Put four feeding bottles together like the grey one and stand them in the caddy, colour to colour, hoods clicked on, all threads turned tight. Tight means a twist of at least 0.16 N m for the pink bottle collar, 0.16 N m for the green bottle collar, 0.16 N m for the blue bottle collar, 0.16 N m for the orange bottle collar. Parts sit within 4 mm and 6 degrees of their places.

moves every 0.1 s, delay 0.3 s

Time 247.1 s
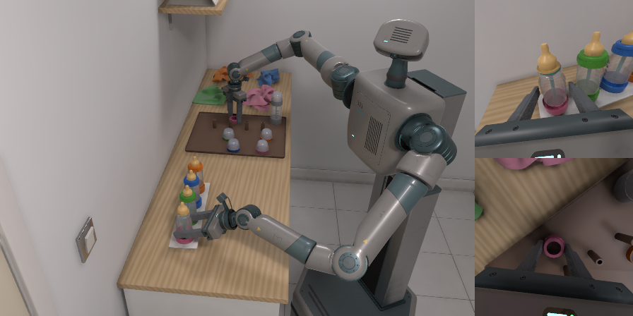C534 R499774740500600500565500424057e577672743 L454763532413542526528500596071e588742475

R491446446500472500500 L501499499500500500496
R488456434500471500500
R486466427500471499500 L501499499500500500494
R485474424500471499500
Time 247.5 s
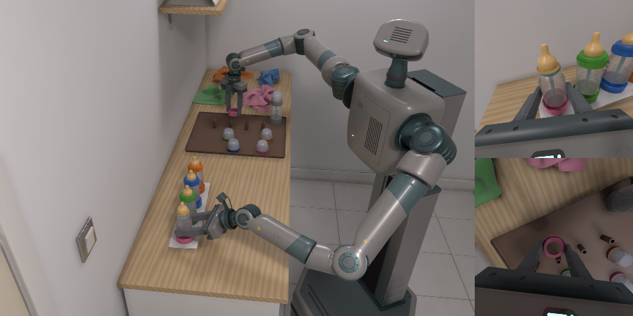C534 R498758734499600500581501442057e580670744 L454763533413542526528500596062e588742475

R485479421500471499500
R486482420499471500500
R486485420499472500500 L501499500
R486486420499472500500
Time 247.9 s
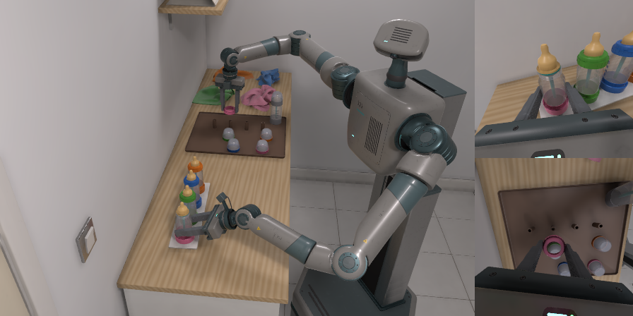C534 R493745710500600501596500473057e572672742 L454763532413542526528500596058e588742475

R486487420500472500500e443508467
R486487420500471500500e443505463
R485487420500471500500
R485487420500471500500
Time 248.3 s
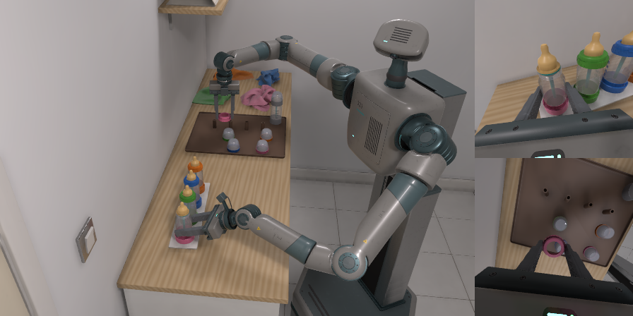C534 R488740683500600500600500507057e555676734 L454763532413542526528500596058e588742475

R485487419499472500500
R486487420499472500500
R486487420499471500500e450498440
R486487420500471501500
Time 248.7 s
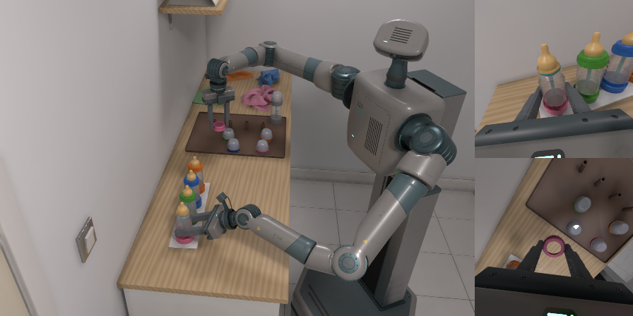C534 R482736655500600501591500541057e536677720 L454763532413542526528500596058e588742475

R485486419500471501500
R485486419500472501500
R486487420500472500500
R486487420500472501500
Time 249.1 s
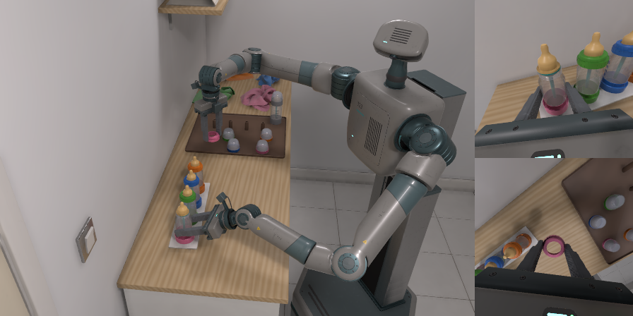C534 R477732628501600500572499569057e519677700 L454763532413542526528500596058e588743475

R486487420499471501500
R486487420499471501500
R485488420499471501500
R485488420500472501500
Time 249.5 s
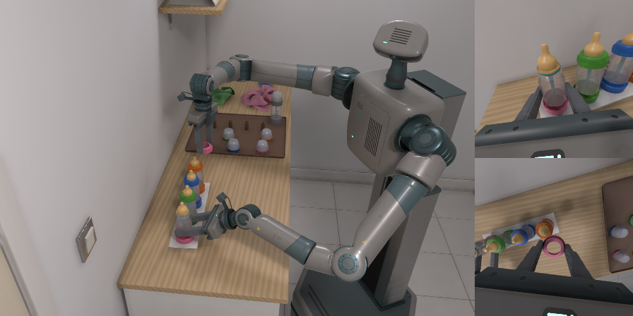C534 R472727600501600501545499589057e506675675 L454763532413542526528500596058e588743475

R485490420500472501500
R485493420500472501500
R485497421499471501500
R486506425499472501500
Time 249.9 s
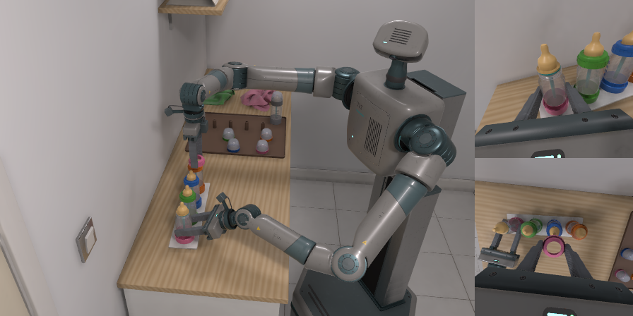C534 R466724572501600500511500599057e501672648 L454763532413542526528500596058e588743475

R487515431499473502500
R490521450500477502500
R494523470500481502500
R497517489499488502500
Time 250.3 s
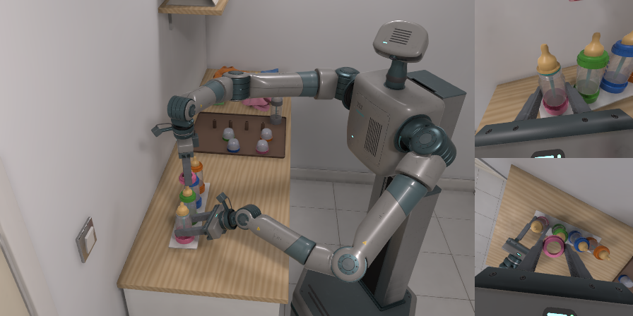C534 R461723545502600500477500597057e503669617 L454763532413542526528500596058e588743475

hold
hold
R501500502
hold
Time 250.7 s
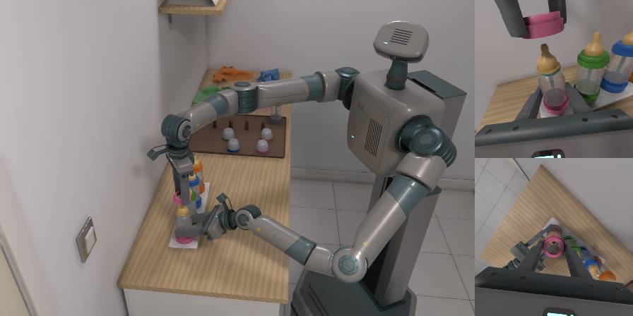C534 R459730531500600501455499589057e509671600 L454763532413542526528500596058e588743475

hold
hold
hold
R502499503 L500500502
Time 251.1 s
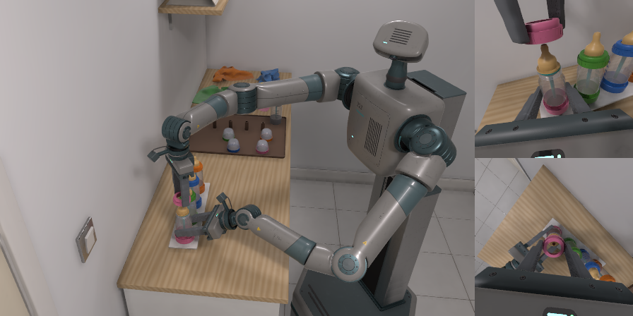C534 R458731531500600500453500588057e508671600 L454763532413542526528500596058e588743475

hold
hold
hold
R500506502500491500500
R500514501500482500500
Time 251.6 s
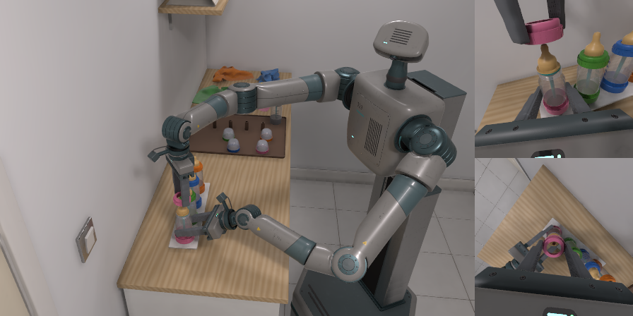C534 R458731531500600500453500588057e508671601 L454763532413542526528500596058e588743475

R500523501500477500500
R501527501500478500500
R501528501500485500500
R501525501
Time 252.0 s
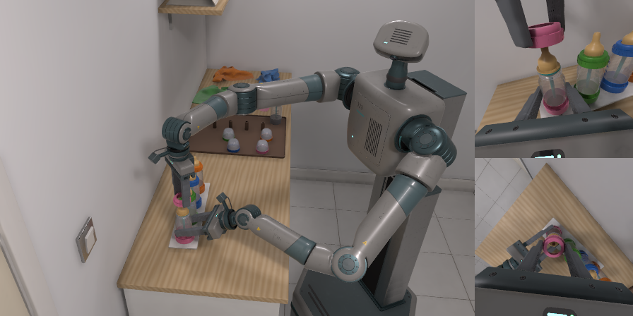C534 R458733531500600500446500584057e508672601 L454763532413542526528500596058e588743475

R501519502
R501513502
R501506502
R501502501500500500500
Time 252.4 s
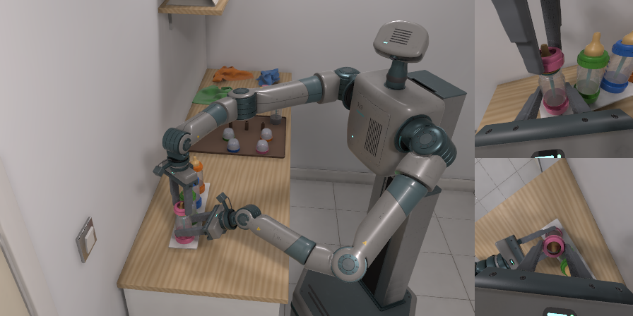C534 R458742531500600500430500571057e508677601 L454763532413542526528500596058e588743475

hold
hold
hold
R502501501500521500500
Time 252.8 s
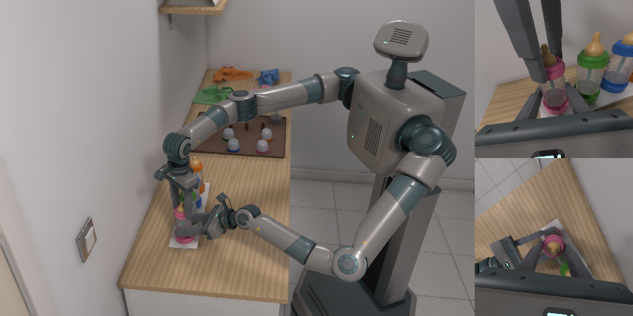C534 R458745531500600500430500571057e508679601 L454763532413542526528500596058e587743475

R502501501500543500500
R502501501500559500500
R501501501500564500500
R501501501500565500500
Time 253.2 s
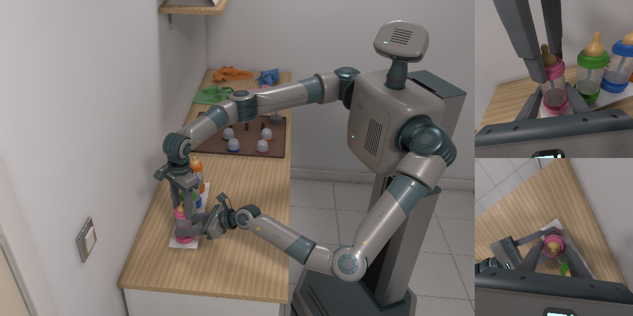C534 R458745531500600500433500575057e508679601 L454763532413542526528500596058e587743475

R502501501500565500500
R502501501500565500500
R502501501500565500500
R502501501500565500500
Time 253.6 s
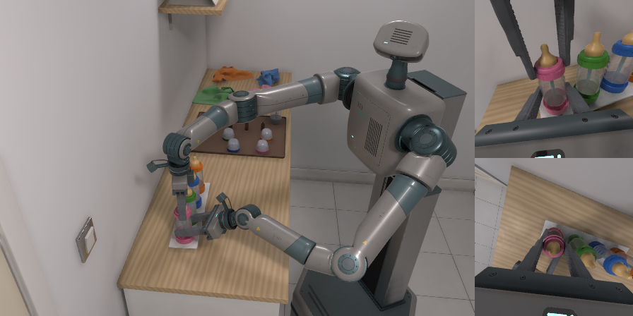C534 R458746531500600500499500600057e508680601 L454763532413542526528500596058e587743475

R502501501500566500500
R502501501500566500500
R502501501500566500500
R502501501500565500500
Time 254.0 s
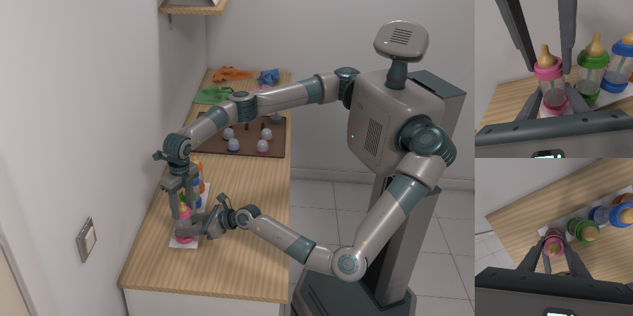C534 R458746531500600500568500573057e508680601 L454763532413542526528500596058e587743475

R502501501500565500500
R502501501500565500500
R502501501500565500500
R502501501500565500500
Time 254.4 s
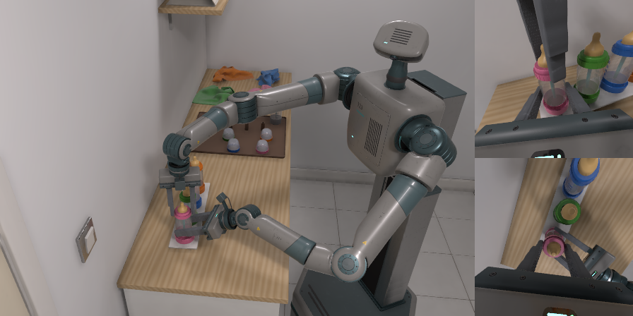C534 R458746531500600500600500504057e509680600 L454763532413542526528500596058e587743475

R502501501500565500500
R502501501500566500500
R502501501500566500500e503507495
R502501501500566501500
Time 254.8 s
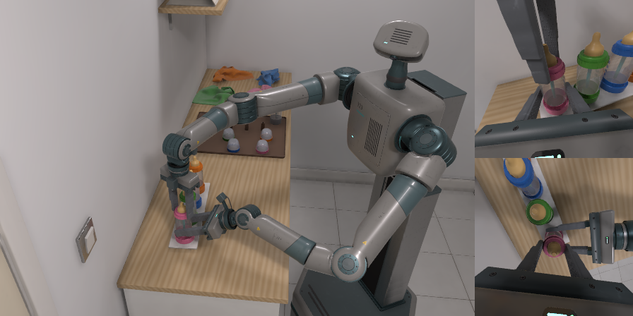C534 R458746531500600500575500434057e509681600 L454763532413542526528500596058e587743475

R502501501500565501500
R502501501500565500500
R502501501500565500500
R502501501500565500500
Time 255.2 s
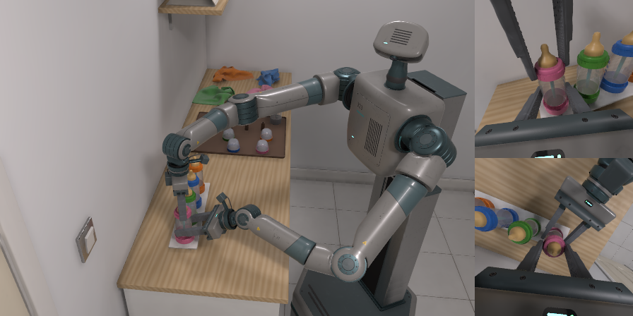C534 R458746531500600500508500400057e509682600 L454763532413542526528500596058e587743475

R502501501500565500500
R502501501499565500500
R502501501499566500500
R502501501500566500500
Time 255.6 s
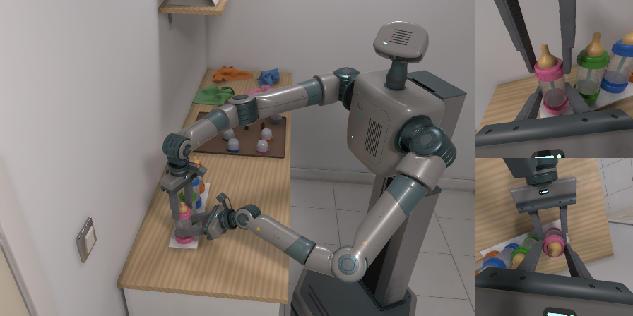C534 R458746531500600501436500423057e509683600 L454763532413542526528500596058e587743475

R502501500500562500500
R502501500500544500500
hold
hold
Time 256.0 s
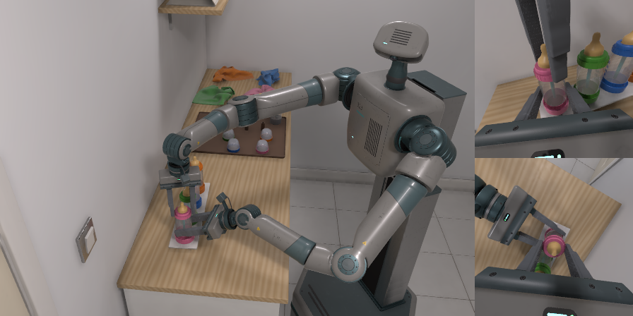C534 R458746531500600500401500489057e509684600 L454763532413542526528500596058e587743475

hold
R502500501500501500500
hold
hold
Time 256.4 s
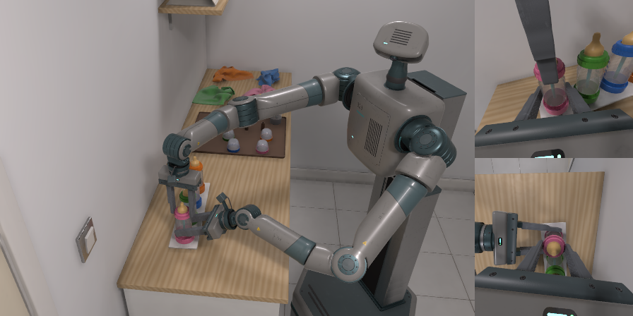C534 R458746531500600500404500527057e509684600 L454763532413542526528500596058e587743475

hold
R501499501
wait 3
R502500501500479500512
R502500501500458500500
R502501501500443500500
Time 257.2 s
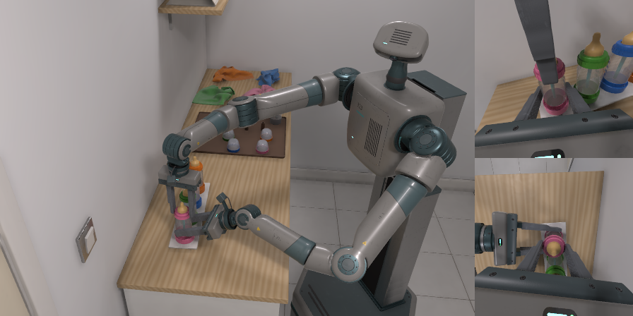C534 R458746531500600501404500527057e509684599 L454763532413542526528500596058e587743475

R501500501499438500500
R501499501500437500500
R501499502500437500500
R501499501500437500500
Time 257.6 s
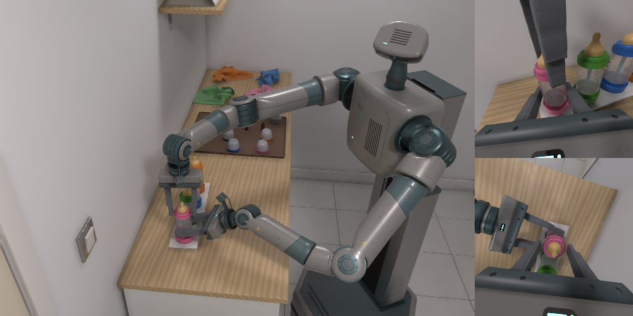C534 R458746531500600501401500490069e509684600 L454763532413542526528500596058e587743475

R502499501500437500500
R501499501500437500500
R501499501500436500500
R501499501500436500500
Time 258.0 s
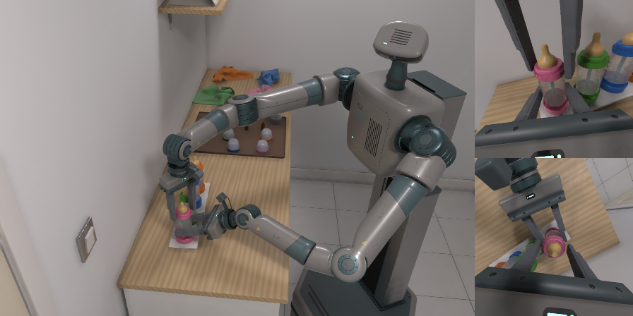C534 R458747531500600501434500425069e509683600 L454763532413542526528500596058e587743475

R502499501500436499500
R502499502500437499500
R501499502500437500500
R501499502499437500500
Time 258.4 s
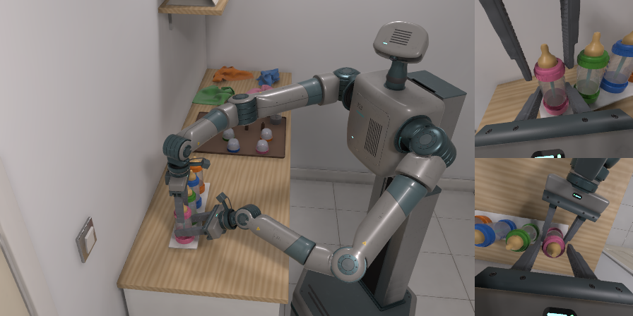C534 R458747531500600501504501400069e509682600 L454763532413542526528500596058e587743475

R501499501499437500500
R502499501500437499500
R502499501500437500500
R502499501500437500500
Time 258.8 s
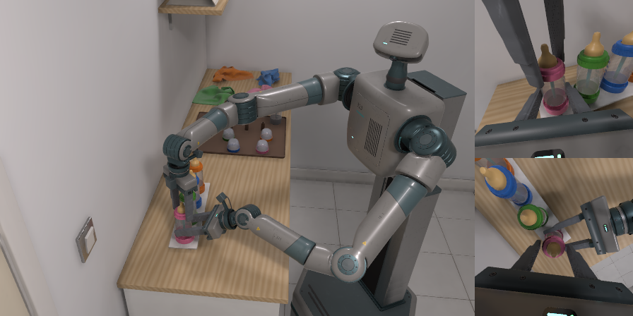C534 R458747531500600501572500430069e508681600 L454763532413542526528500596058e587743475

R501499501500440500500
R501499501500457500500
hold
hold
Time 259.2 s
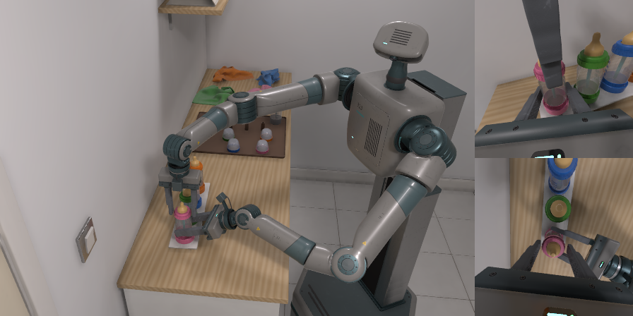C534 R458747531500600500600500498069e508680601 L454763532413542526528500596058e587743475

R501499502500499500485
hold
hold
hold
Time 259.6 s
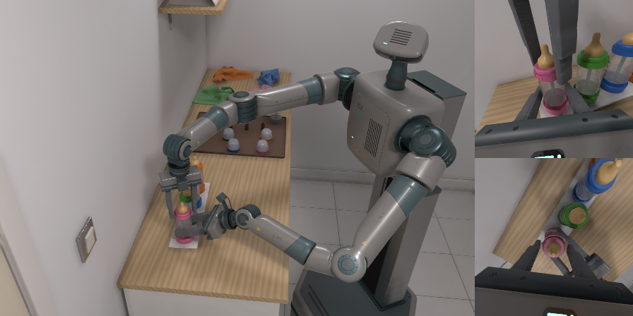C534 R458747531500600500594500535069e508680600 L454763532413542526528500596058e587743475

R502499502500503500496
R502499501500521500500
R502499501500541500500
R502499501500555500500
R502499501500561500500
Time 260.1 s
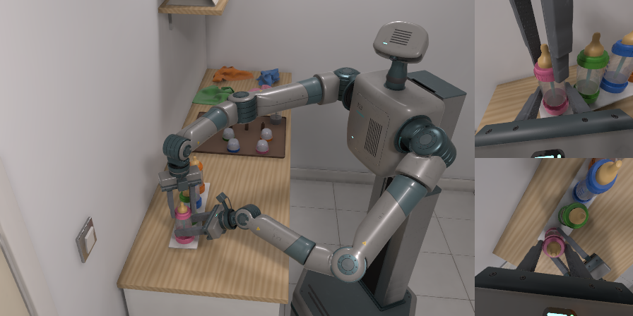C534 R458747531500600500594500534057e508680600 L454763532413542526529500596058e587743475

R502500502500562500500
R502500502500563500500
R502500502500563500500e503507494
R502500501500563500500
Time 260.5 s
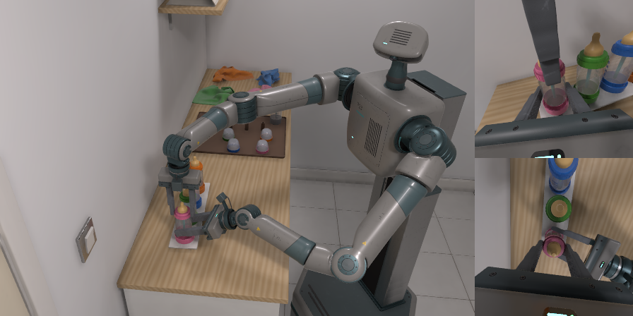C534 R458747531500600500598500480057e508680600 L454763532413542526529500596058e587743475

R502500501500563500500
R503500501500563500500
R503500501500563500500
R503500501500563500500
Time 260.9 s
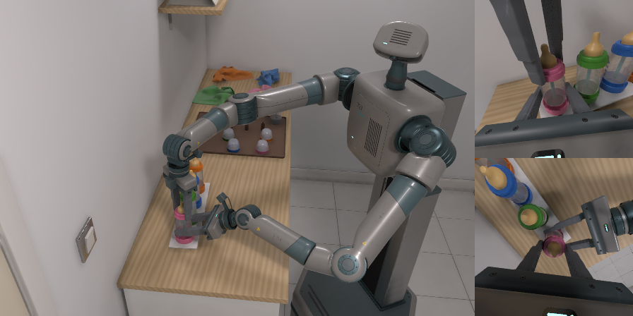C534 R458747531500600500558500418057e509682600 L454763533413542526529500596058e588743475

R502500501500563500500
R502500501500563500500
R502500501500563500500
R502500500500563500500
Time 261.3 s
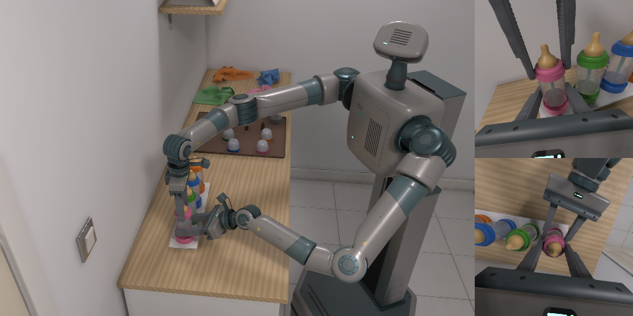C534 R458747531500600500486500401057e509683600 L454763532413542526528500596058e588743475

R502500500500563500500
R502500500500561500500
R502500500500554500500
R502500500500543500500
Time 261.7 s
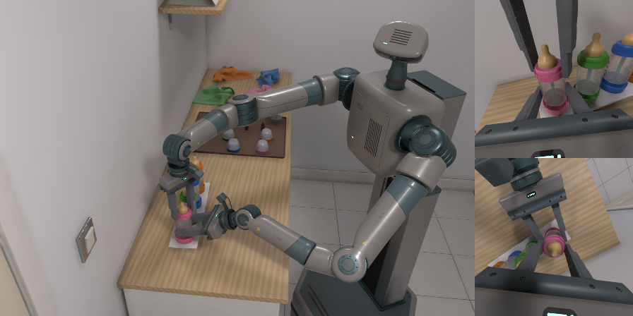C534 R458747532500600500422500437057e509683600 L454763532413542526528499596058e588743475

R502500500499527500500
hold
hold
hold
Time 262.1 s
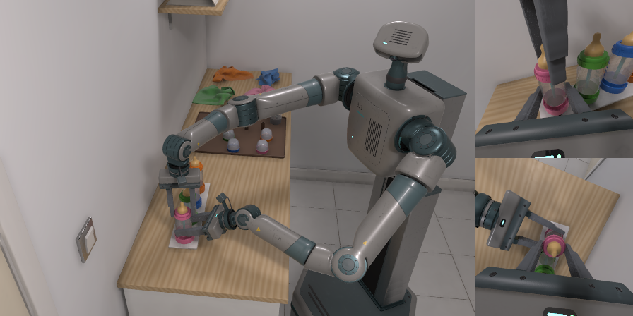C534 R458747532500600501400500497057e509684600 L454763532413542526529499596058e587743475

R502499501500501500500
hold
hold
hold
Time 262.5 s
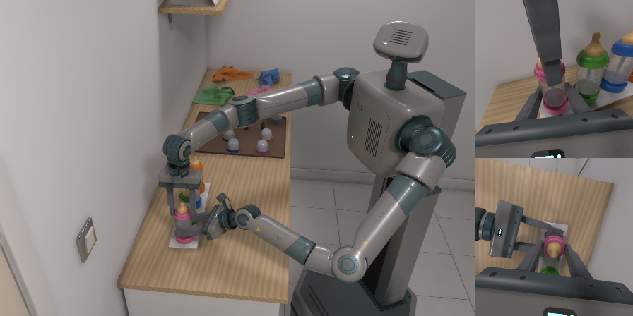C534 R458747531500600500400500508057e509684600 L454763533413542526529500596058e587743475

R502499501500481500511
R502499501500462500500
R501499502500447500500
R501499502500446500500
R501499501500461500500
